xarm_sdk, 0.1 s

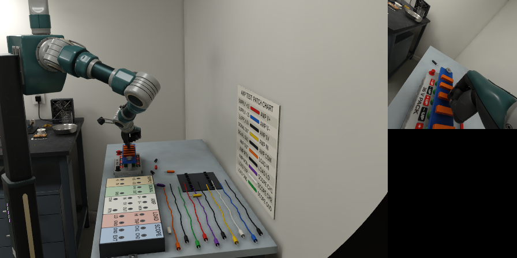R 374 -60 102, 13 16 -98, 67 72 20, 0, tips 21 44 80, 17 47 124, 6 43 74, -10 40 66, -23 39 60. Base. Camera -447 -1554 627, 61 75 -26, 78 -63 -1
arm.set_servo_cartesian([373.6, -60.5, 102.4, 168.2, -0.6, 137.3])
arm.set_gripper_position(0)
arm.move_thumb(21.1, 44.3, 80.5)
arm.move_index(17.3, 47.4, 124.4)
arm.move_middle(6.3, 43.4, 74.4)
arm.move_ring(-10.3, 39.9, 65.7)
arm.move_little(-22.7, 38.7, 59.9)
base.move(0.0, 0.0, 0.0)

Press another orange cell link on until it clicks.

arm.set_servo_cartesian([373.9, -60.2, 94.1, 168.4, -0.6, 137.3])
arm.move_thumb(21.0, 44.5, 80.6)
arm.move_index(16.9, 48.5, 125.0)
arm.move_middle(6.2, 42.9, 74.5)
arm.move_ring(-10.1, 39.4, 66.3)
arm.move_little(-22.6, 38.7, 59.9)
